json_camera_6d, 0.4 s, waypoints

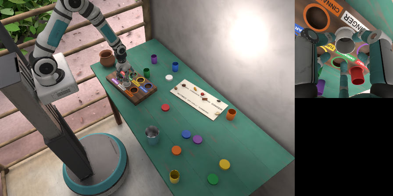R -155 -151 1479, 9 65 76, -38 -68 62, 64, tips 0 -40 147, 38 -12 147, 24 33 147, -23 32 146, -38 -12 147. Base. Camera 1123, -9 -64 -76
{"arm": {"position": [-0.155, -0.151, 1.479], "rotation": [-0.920, 0.343, -0.188, -0.382, -0.682, 0.624], "gripper": 0.064, "thumb": [0.000, -0.040, 0.147], "index": [0.038, -0.012, 0.147], "middle": [0.024, 0.033, 0.147], "ring": [-0.023, 0.032, 0.146], "little": [-0.038, -0.012, 0.147]}, "base": [0.000, 0.000, 0.000]}

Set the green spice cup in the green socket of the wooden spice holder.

{"arm": {"position": [-0.097, -0.201, 1.490], "rotation": [-0.983, 0.181, -0.043, -0.165, -0.741, 0.651], "gripper": 0.064, "thumb": [0.000, -0.039, 0.147], "index": [0.037, -0.012, 0.147], "middle": [0.024, 0.032, 0.147], "ring": [-0.024, 0.033, 0.146], "little": [-0.038, -0.012, 0.147]}, "base": [0.000, 0.000, 0.000]}
